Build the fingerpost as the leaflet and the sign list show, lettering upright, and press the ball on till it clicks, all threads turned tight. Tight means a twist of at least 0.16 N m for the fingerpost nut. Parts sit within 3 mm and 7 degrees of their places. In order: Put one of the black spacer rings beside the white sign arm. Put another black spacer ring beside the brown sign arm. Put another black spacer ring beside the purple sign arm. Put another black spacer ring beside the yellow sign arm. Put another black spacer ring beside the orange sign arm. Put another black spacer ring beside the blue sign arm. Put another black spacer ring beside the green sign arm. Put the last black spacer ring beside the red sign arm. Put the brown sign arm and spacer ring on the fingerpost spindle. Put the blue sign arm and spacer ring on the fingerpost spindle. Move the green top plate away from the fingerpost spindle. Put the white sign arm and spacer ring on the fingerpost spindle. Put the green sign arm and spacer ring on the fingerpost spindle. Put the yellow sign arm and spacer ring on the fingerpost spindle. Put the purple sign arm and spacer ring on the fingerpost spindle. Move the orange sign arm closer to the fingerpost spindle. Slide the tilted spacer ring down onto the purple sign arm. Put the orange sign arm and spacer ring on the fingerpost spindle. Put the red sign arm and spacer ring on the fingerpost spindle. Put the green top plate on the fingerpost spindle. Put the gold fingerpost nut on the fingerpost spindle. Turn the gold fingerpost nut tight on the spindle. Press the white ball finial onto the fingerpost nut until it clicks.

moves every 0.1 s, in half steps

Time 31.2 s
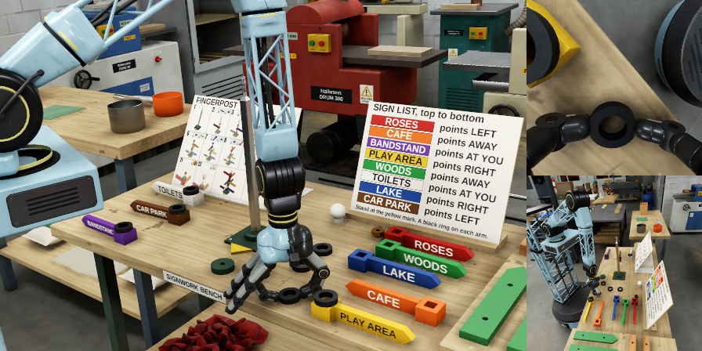C522 R501682525501600500401501488041t500465658i530624657m500529659r470624657e486499534

R497498499501502502500t500511506i500493506m500475489r500493506
R501478497501506502500t500514502i500493506m500473486r500493506
R505456496498512501500t500512500i500492506m500473489r500492506
R515438490498526501500t500516490i500492506m500477491r500492506e443464569
R526430484500542500500t500516485i500492506r500492506e441468569
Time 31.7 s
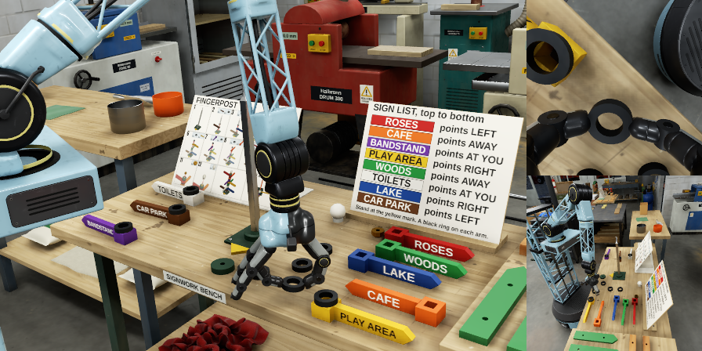C522 R503671524501600500400501503038t500464664i530613666m500525660r470613666e478493542

R538434477500552500500t500515486i500492505m500480492r500492505e448480567
R549444477500560500500t500512490i500492505m500481493r500492505e461496560
R559454475498566501500t500511494i500492505m500482493r500493504e474510550
R565464473498568501500t500509496i500492505m500483493r500493504e487520544
R565470473500566500500m500484493r500494503e496526536
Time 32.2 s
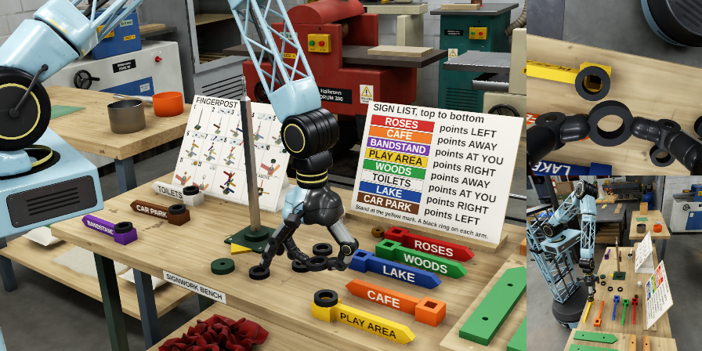C522 R517659517500600500418500557039t500464658i530602674m500526661r470602673e469491555

R564476476499566498500t500508497m500485494r500495503e503532531
R564480478499568498500i500499500r500496502
R563484480500568500500t500508497r500496501
R562486479500566500500m500486494r500498500
R562490479499566498500i500498501r500498501
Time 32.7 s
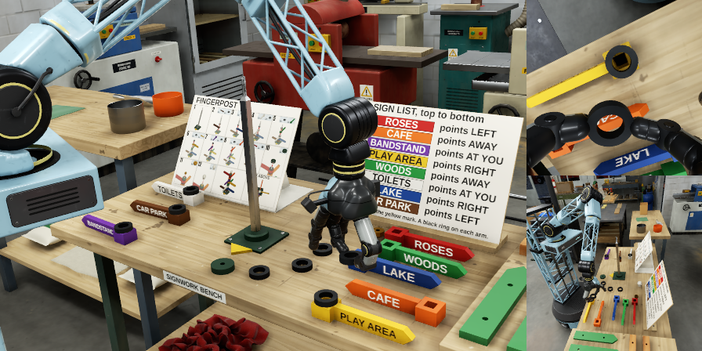C522 R534654512499600500466500594039t500464658i530599674m500526661r470596675e471501562

R562494479499566498500
R563496480499566498500t500507497i500496501r500498501
R565500480499568498500i500498501
R567504479501568497500i500498501
R568510476501566497500m500487495
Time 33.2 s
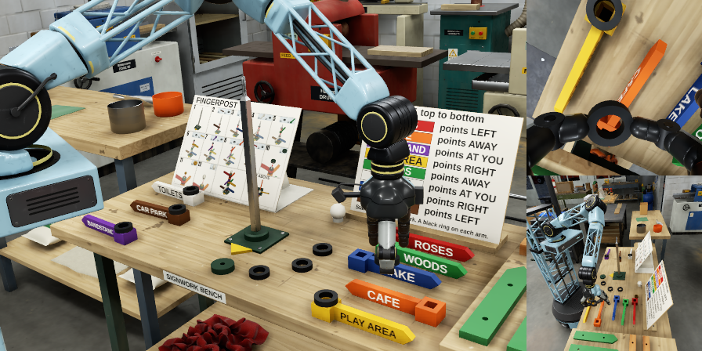C522 R551654507500600500527500596039t500464658i530596676m500526661r470594676e478515565

R569520474501566497500
R568532476500566500500
R568548476500566500500
R558560478501560497500
R537564484500544496500
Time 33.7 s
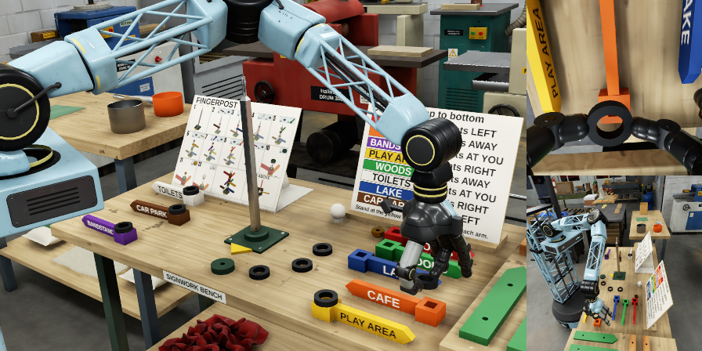C522 R568665500499600500576501565039t500464658i530595677m500526661r470594676e489535560

R519556493501528497500
R507532497
hold
hold
R498500501499500498500
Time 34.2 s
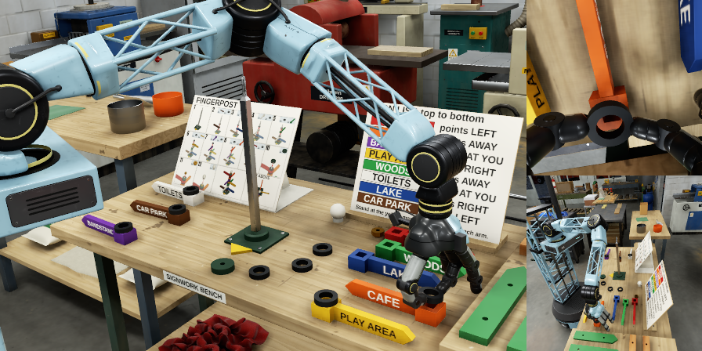C522 R570671500500600500581500559039t500464658i530595677m500526661r470594676e491541558

hold
hold
R500512500t500505499m500491497
R500522500t500501500m500498500
R500520500t500500501m500501500
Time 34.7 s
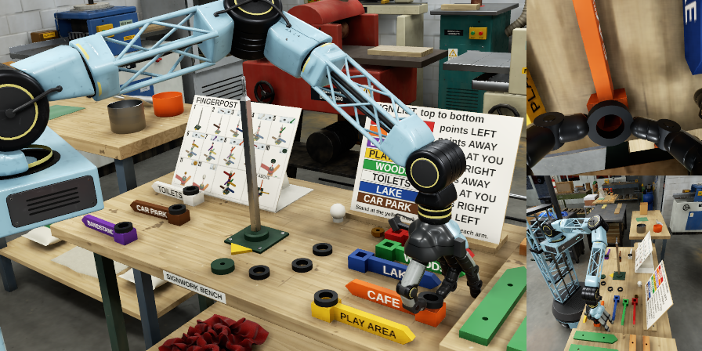C522 R570674500500600500581500559040t500463658i530595677m500526662r470594676e491543558

Rt500500499
Rt500500501
Rt500500502m500501500
R500498500t500496508m500503500
R500496500t500492512i500512493m500510500r500513494
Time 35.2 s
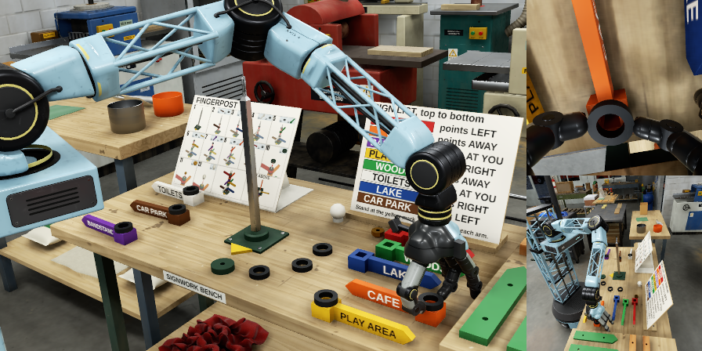C522 R570674500500600500581500559046t500460663i530595677m500529662r470594676e492543558

R500494500t500489515i500517491m500516510r500517491
R498488501500498500500t500488511i500519489m500516515r500517490
R486470508500492500500t500489506i500516489m500508512r500515490e489466506
R470452518500482500500t500492502i500513490m500507508r500514489
R448448532500462500500t500494501r500511491
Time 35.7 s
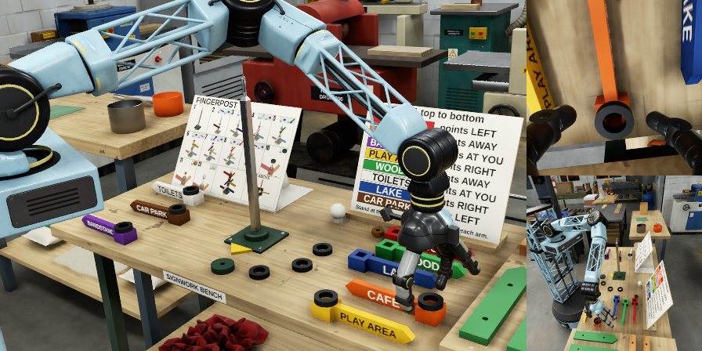C522 R566667502501600500575499567081t500443677i530620661m500548677r470620661e489536560

R432458541501444502500t500500499i500506495m500503502r500506495
R427468545499434503500t500504499i500503497
R430476541499432503500
R434482540499434503500t500504500r500504496
R437484537499434503500t500503500
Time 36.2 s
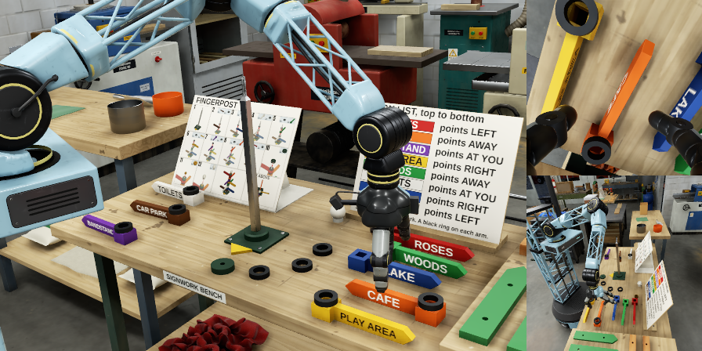C522 R547660513500600500524500597080t500446676i530624657m500550678r470623659e477519568

R439486538499434503500
R441488535499434503500r500504496
R441490535501434502500r500503497
R444490534500434500500
R444490534500434500500
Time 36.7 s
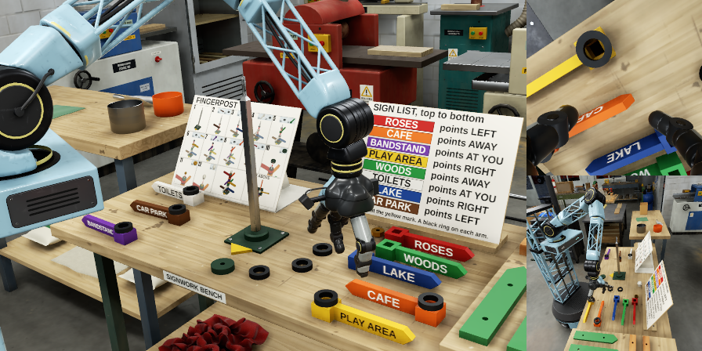C522 R532657522501600500463500593079t500448676i530625657m500550678r470621660e468505569

R444492534499434503500
R444492534499434503500r500503497e473452491
R444494534499434503500
R444494534500434500500
R443498535501434502500r500503497
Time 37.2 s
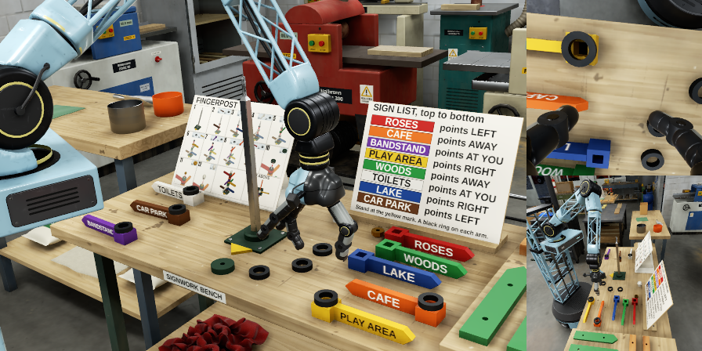C522 R516655531501600500416501554079t500448676i530625657m500550678r470620661e461492567

R443504535501434502500
R443510536499434503500r500503497
R444516538500434500500r500503497
R442522539500434500500r500506494
R442526539501434502500
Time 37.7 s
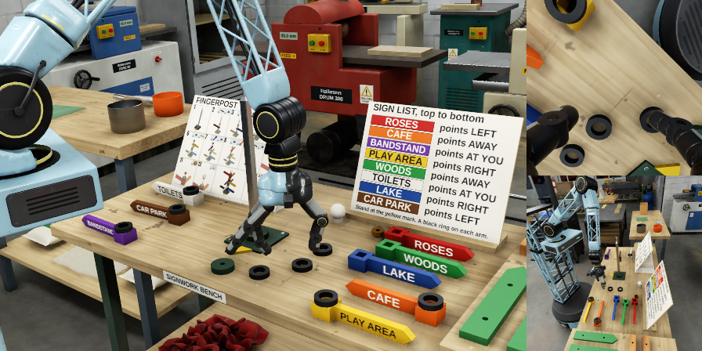C522 R501659541501600500400501495079t500448676i530625657m500550678r470618663e458485562

R440530544501434502500
R436538546501434502500e524498467
R437544543500438500500e537508462
R451548534500450500500e550520457
R466546524501464502500e557526457
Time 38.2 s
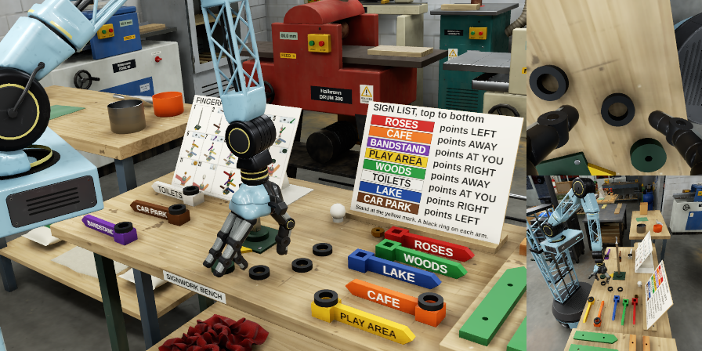C522 R486670551501600499417500444079t500448676i530625657m500550678r470619662e465486554

R483530511501482502500r500503497
R495510504
Rr500503497
Rr500503497
hold
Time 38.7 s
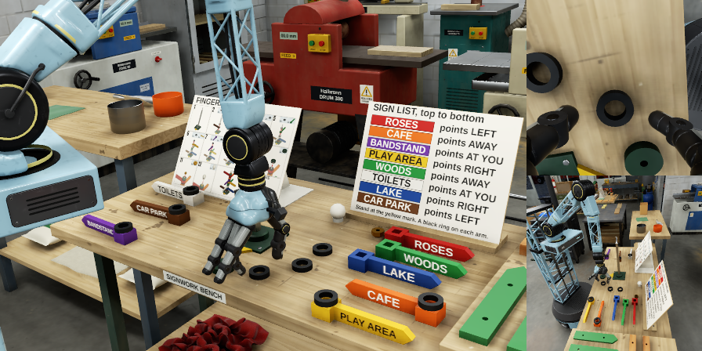C522 R485672552500600500420500440079t500448676i530625657m500550678r470616664e470489551

Rr500505496
R498510501t500503500m500496500r500509492
R498528501t500507495m500493494
R500540500t500510490m500490489
R502542499t500512485m500489485
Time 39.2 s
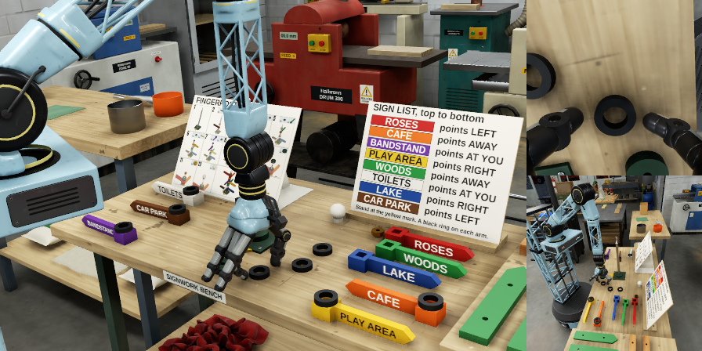C522 R485678552500600500420500441062t500456670i530625657m500540670r470620661e475493548

R500534500t500511485m500490487
R497526497t500510490m500490492
R497520497t500508495m500497497
R495512498t500505499m500497499
Rt500501504
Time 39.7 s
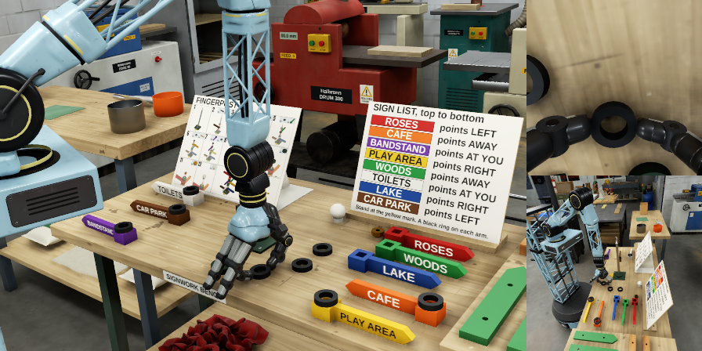C522 R485682553501600500420501441041t500466657i530625657m500531659r470620661e482498541

Rt500499509i500496503m500488496r500502498
Rt500507507i500493506m500479492r500499501
Rt500514503i500493506m500472486r500495504
R502498499499504503500t500511502i500492506m500477489r500493505
R508476499499510503500t500511497i500492506m500476490r500492506
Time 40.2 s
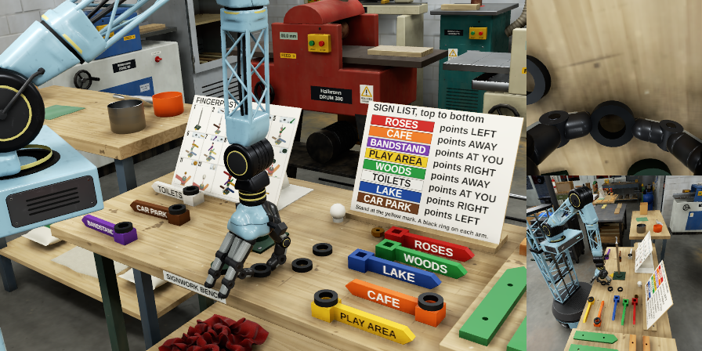C522 R485680552500600501418501442039t500465664i530616664m500527659r470614666e481496541

R515456501498516501500t500510491i500492506m500479492r500492505
R526446501498528501500t500514488i500492505m500477491r500492505e413458593
R538446505500540500500i500492505e417470585
R548452503498550501500t500513493i500492505m500479491r500494504e426482577
R556456502498560501500t500512495i500492505m500480491r500494503e435496576
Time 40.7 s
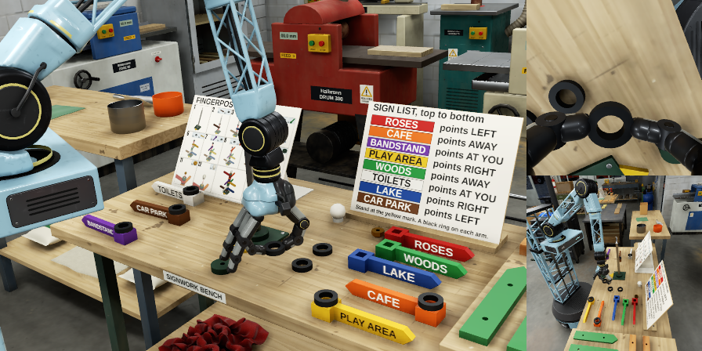C522 R495667553500600500404500473038t500464659i530604672m500526660r470604672e463488559

R563460502498568501500t500511495i500492504e446510572
R567468502499570498500t500511496i500494503m500481492r500498501e458520563
R568474500499572498500t500510496i500496502r500497501e471526554
R568478500499572498500i500496502r500496502e483532545
R568484500499572498500e491538540
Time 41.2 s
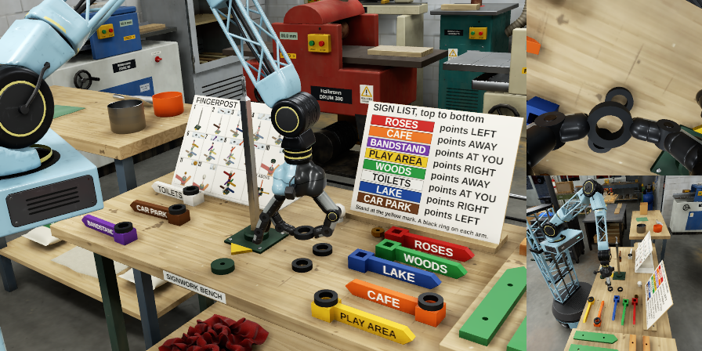C522 R512659554500600500407500538039t500464659i530596676m500525660r470598675e453493575

R570492499499572498500m500482492r500496501e500544534
R570496499500572500500m500483492
R572504498500572500500t500510496
R574514502499572498500
R576528503499572498500
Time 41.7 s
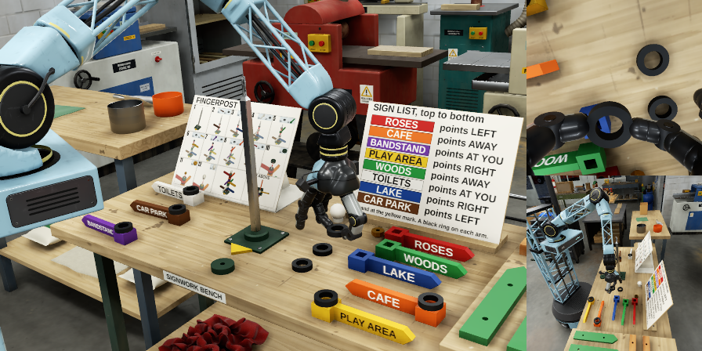C522 R531660554499600499451500587039t500463659i530595677m500525659r470594676e455507583

R576538503501570497500
R560548501501558497500
R541552502501542497500
R520536501501524497500
R506516500
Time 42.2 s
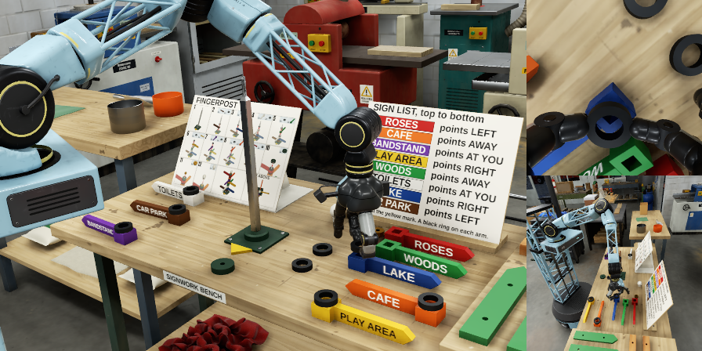C522 R543671555500600500490500599039t500463659i530595677m500525659r470594676e463525586

hold
hold
R500514500t500508498m500486494
R498524501t500503499m500494498
R498520501t500500501m500499500
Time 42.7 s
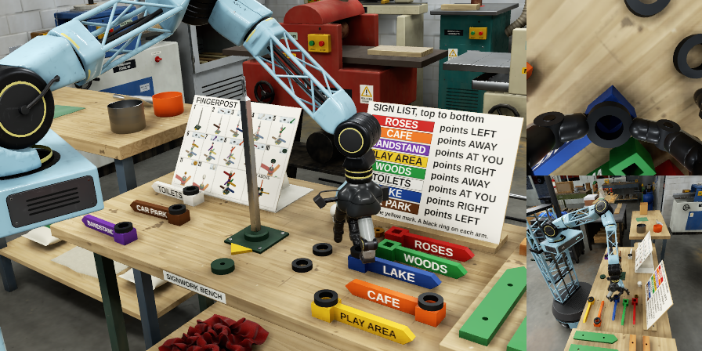C522 R543674555500600500489500599040t500463659i530595677m500525660r470594676e464527586

Rm500501500
Rt500499502
R500504500t500499503m500500499
Rt500496506i500502499m500502499r500502499
R500502500t500492511i500510495m500508500r500510495
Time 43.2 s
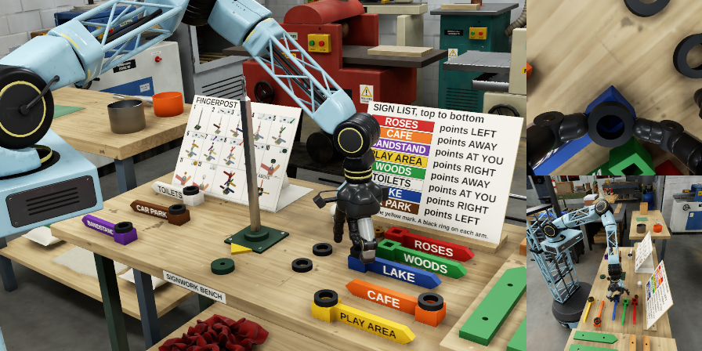C522 R543674555500600500489500599043t500462660i530595676m500529660r470595676e463527586

R500498500t500490515i500517491m500516511r500520489
R500494500501498502500t500487514i500522486m500517516
R495472498501488502500t500484511i500519487m500514516r500519488
R488448496503476501500t500482506i500513490m500508509
R470430499502456499500i500508493m500503504r500509493e476418481
